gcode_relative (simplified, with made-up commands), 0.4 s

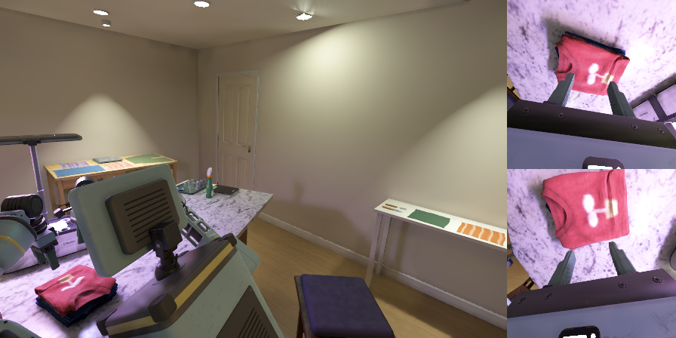R 558 -54 202, 1 10 -99, 100 -2 0, 58. L 557 78 201, 0 -18 -98, 100 -3 1, 58. Base. Camera -304 505 727, 36 -90 -25, -92 -38 5

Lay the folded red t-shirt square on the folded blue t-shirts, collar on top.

T1 G91 G1 X-1.0 Y0.0 Z1.3
T2 G91 G1 X-1.5 Y0.0 Z1.3 A0.0 B-0.1 C0.1 S61.0
